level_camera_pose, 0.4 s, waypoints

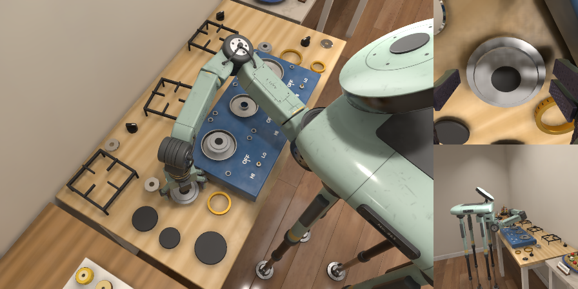R -107 958 387, 0 100 0, 91 0 41, 108. Base. Camera 983, 0 87 50, 100 0 0
R473739347500600500591500541108 B500500500

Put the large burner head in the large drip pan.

R473740347500600500591500541086
